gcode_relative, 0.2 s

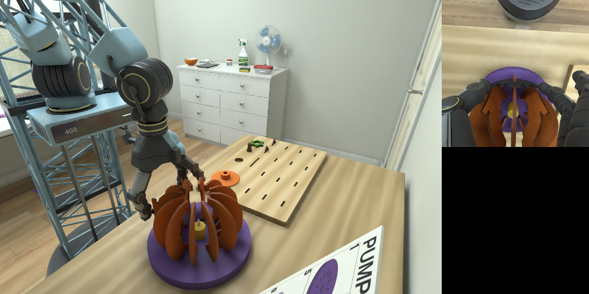R 598 -16 92, -2 2 -100, -15 99 3, 91, tips 0 -59 176, 30 108 169, 0 55 178, -30 108 169. Camera 1031 -282 475, -60 66 -46, 74 67 -1

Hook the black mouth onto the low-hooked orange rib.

M100 (thumb) 0.0 -4.1 0.0
M100 (middle) 0.0 4.3 0.0
